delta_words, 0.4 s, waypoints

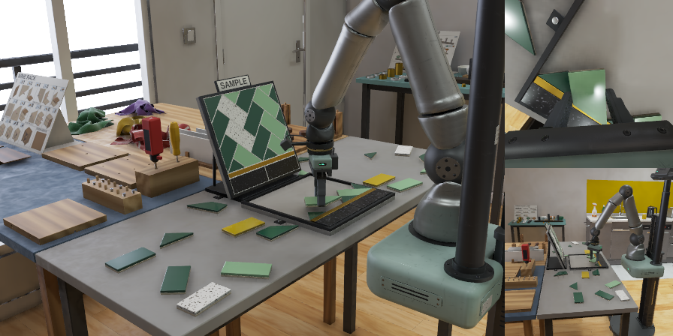R 159 528 1364, 0 100 0, 0 0 100, 50. Base. Camera 581, -1 31 95, 100 3 0

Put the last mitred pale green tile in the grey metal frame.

R right 2 down 2 away 2 ccw 2 close 10 B500500500
